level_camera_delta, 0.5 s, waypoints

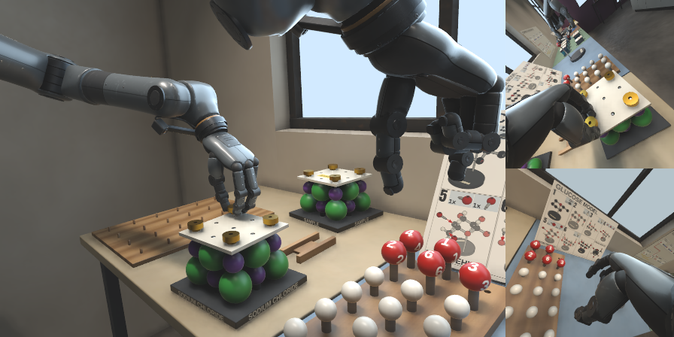R 162 85 332, 0 100 0, 97 0 22, 40, tips 17 8 124, 27 84 125, 6 44 75, -13 40 67. L -51 199 638, -1 100 0, -74 -1 67, 17, tips 18 -29 123, 25 -62 124, 6 -63 125, -14 -43 56. Base. Camera 329, -2 20 98, 100 8 0

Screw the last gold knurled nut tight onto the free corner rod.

R500500500500500500499t500500500i500500500m500500500r500500500 L500500501499613499485t500483495i499509497m500509496r500501501 B500500500
